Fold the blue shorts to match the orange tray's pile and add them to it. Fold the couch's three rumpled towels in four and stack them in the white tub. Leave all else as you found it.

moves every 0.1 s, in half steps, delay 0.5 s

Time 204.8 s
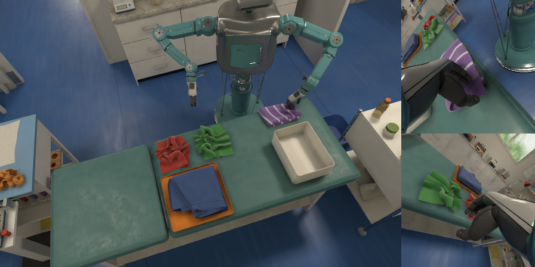C557 R471848540499599490493490401046t515516625i521577626m504577626e424773616 L640880550519598505594480527045t515483625i521423626m504423626e690791601

L502478501
L501466498i500497501
L502456496t500501500
L497460497
L491478496
L482492490
L471496486
L459496483
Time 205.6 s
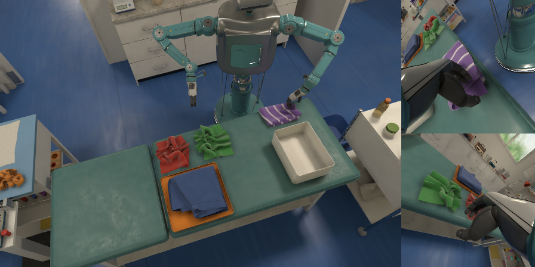C557 R471848540499599490493490401046t515516625i521577626m504577626e424773616 L640876550519598506594480527047t515484625i522422625m504422625e691788601

L449498481
L442498478
L437498476
L430498475
L427498474
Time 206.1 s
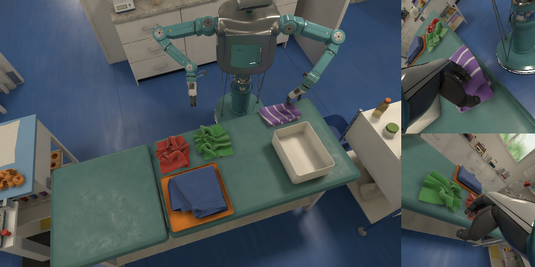C557 R471848540499599490493490401046t515516625i521577626m504577626e424773616 L636870547519598506594480527048t515485625i521421626m504422625e690790599

L427498472
L427498472
L428498474
L430498475499500502500
L437500476
